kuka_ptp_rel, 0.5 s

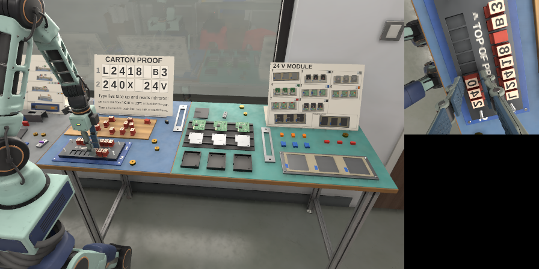R joints 33 24 29 135 -27 26 -72, 367 -37 42, 1 0 -100, 100 1 1, 31. Torso joints 337. Base. Camera -456 -591 746, 80 10 -59, 11 -99 -2

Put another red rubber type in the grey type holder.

PTP_REL {A1 3.81, A2 -3.00, A3 3.84, A4 -1.89, A5 4.52, A6 5.27, A7 -4.60}
